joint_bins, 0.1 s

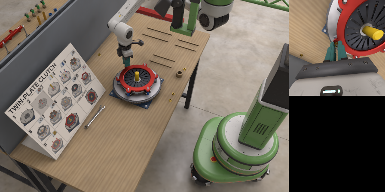R joints 30 93 -112 104 -92 67 -156, 729 146 115, 0 0 -100, -76 65 0, 12. Torso joints 499. Base. Camera 165 1132 1250, 26 -56 -79, -91 -42 0

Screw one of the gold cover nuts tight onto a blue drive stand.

128 128 128 128 128 128 128 0 128 128 128 128
